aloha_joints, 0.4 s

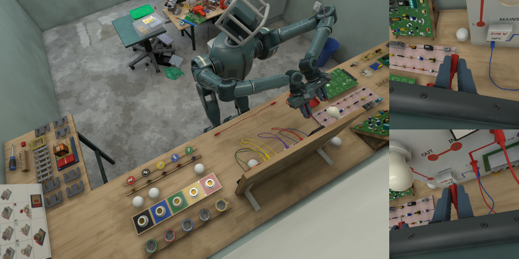R joints 116 5 -97 82 -103 70 -91, 561 86 279, 66 17 -73, -2 -97 -24, 13. L joints 139 42 -126 116 -104 76 -118, 517 242 260, 64 29 -71, -1 -92 -38, 13. Torso joints 315. Base. Camera 805 -592 1145, -45 17 -88, 47 88 -8
[2.434, 0.733, -2.205, 2.027, -1.816, 1.321, -2.066, 0.12, 2.027, 0.085, -1.690, 1.429, -1.798, 1.226, -1.586, 0.11, 0.315, 0.000, 0.000, 0.000]

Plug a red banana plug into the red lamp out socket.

[2.434, 0.739, -2.203, 2.019, -1.813, 1.314, -2.096, 0.00, 2.017, 0.080, -1.684, 1.407, -1.796, 1.206, -1.611, 0.00, 0.315, 0.000, 0.000, 0.000]
